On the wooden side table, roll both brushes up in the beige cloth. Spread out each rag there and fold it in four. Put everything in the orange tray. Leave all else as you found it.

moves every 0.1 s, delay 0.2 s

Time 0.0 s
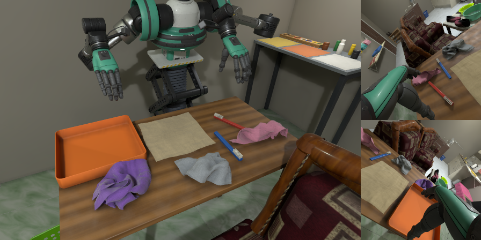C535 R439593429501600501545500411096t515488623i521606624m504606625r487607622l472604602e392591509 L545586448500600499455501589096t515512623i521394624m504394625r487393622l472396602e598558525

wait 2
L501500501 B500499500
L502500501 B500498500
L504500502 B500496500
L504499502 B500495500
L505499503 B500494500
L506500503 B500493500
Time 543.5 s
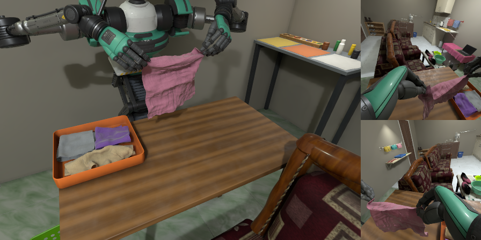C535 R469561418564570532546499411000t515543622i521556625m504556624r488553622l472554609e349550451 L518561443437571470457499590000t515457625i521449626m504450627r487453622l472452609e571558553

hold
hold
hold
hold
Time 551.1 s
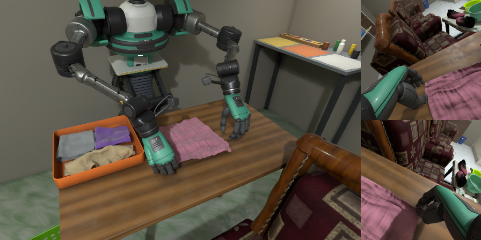C535 R490634377517593531544521413000t516543622i521556625m504555624r488552622l472553609e403567433 L540622404483599502448490584027t515474624i521432625m504432625r487432622l472430609e553569509

R499500501 L499500497503505498500t500503500i500497500m500497500
R499500501499499500500t500503499i500496499r500502500l500502500 L497500495505507497500t500504500i500496500m500496500r500496500l500496500
R498500502t500496501i500501500m500503501r500506500l500506500e498496498 L496500495505507496500i500498500m500498500r500498500l500498500
Rt499491502i500503500m500504501r500508500 L497501495505508496500t501504500i500496500m500496500r500496500l500496500
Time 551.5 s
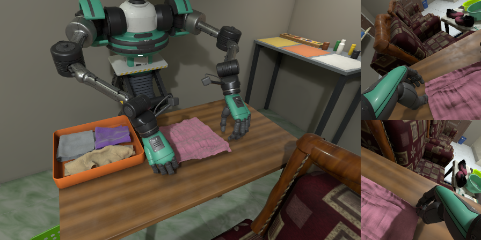C535 R490634377517593531544521413000t516543622i521556625m504555624r488552622l472553609e403567433 L540623404485599505451488586032t514476624i521430625m504430625r487429622l472427609e551568506

R499499502t500491502i500504500m500504501l500506500 L497501495505508496500t501502500i500498500m500498500r500498500l500498500
Rt500492501i500505500m500504500r500505500l500506500 L497501495505508496500t500505500i500495500m500495500r500496500l500496500
R499500502 L496501495504507496500t500502500i500498500m500498500r500498500l500498500
Rt500496500i500503500m500503500r500503500l500504500 L497502494504507496500t500505500i500495500m500495500r500495500l500495500
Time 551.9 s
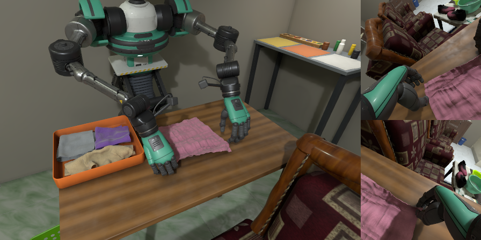C535 R490634378517594531545521413007t515536624i521558625m504559625r488559622l472559609e402566432 L539623402490599513459484590038t515480624i521426625m504426625r487425622l472424609e548567503

R499500502i500503500m500503500r500503500l500503500 L497502495504507496500t500502500i500498500m500498500r500498500l500498500
Rt500497500m500503500r500503500l500503500 L497502495503506496500t500505500i499495500m500495500r500495500l500495500
Rt500497500i500503500m500503500r500503500l500503500 L497502496502505497500t500502500i499498500m500498500r500498500l500498500
R500499501t500497500i500503500m500503500r500503500l500503500 L497502496502504498500t500505500i500495500m500495500r500495500l500495500
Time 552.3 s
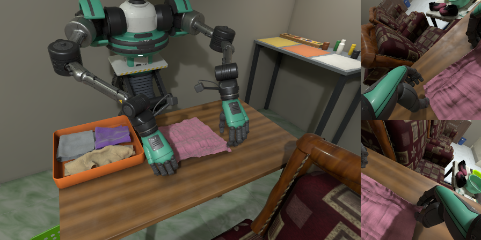C535 R490634378517594531544521413017t515531624i521563625m504563625r487563622l472565609e401566432 L538624400498598520468480593047t515484624i521422625m504422625r487421622l472419609e542566497

L498503496
L497504497500501499500
L498505497
L498507498
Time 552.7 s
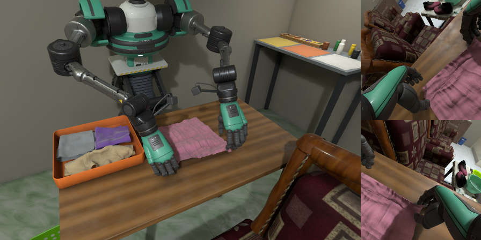C535 R490634379517594531545521413023t515528624i521566625m504566625r487567622l472569609e401566432 L537625398502597522472479594057t515489624i521417625m504417625r487416622l472414609e538566495

L498509498
L498509498
L499508498
L499507499
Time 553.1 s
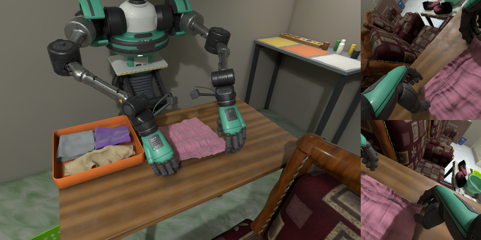C535 R490634379517594531545521413024t515528624i521566625m504566625r487567622l472569609e401566432 L536628397502597522472479594058t515489624i521417625m504416625r487416622l472414609e536568494

L499507500
L500507501
L500506501
L500505501
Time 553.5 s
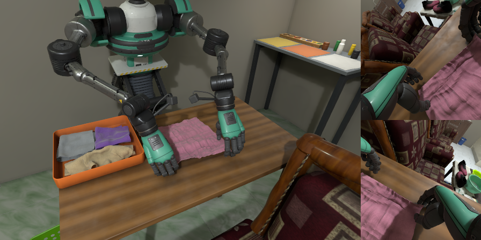C535 R490634379517594531545521413024t515528624i521566625m504566625r487567622l472569609e401566432 L535631397502598522472480594058t515489624i521417625m504416625r487416622l472414609e535569494

L500503500
L500502500
hold
hold
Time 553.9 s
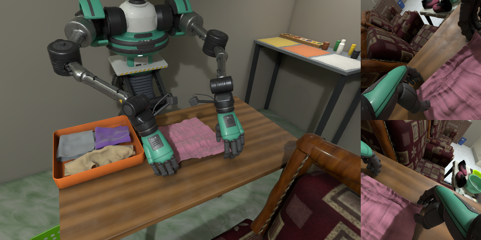C535 R490634379517594531545521413024t515528624i521566625m504566625r487567622l472569609e401566432 L536634397502598522472480594058t515489624i521417625m504416625r487416622l472414609e535570494

hold
L499499503
L498499507
L497500510e512498507
L496500512501500500500
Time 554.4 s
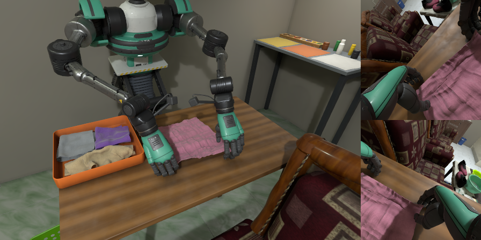C535 R490634379517594531545521413024t515528624i521566625m504566625r487567622l472569609e401566432 L535634398503598522472480594058t515489624i521417625m504416625r487416622l472414609e537570495

L496500511
R500500501 L496501511
L497501508
L498500506
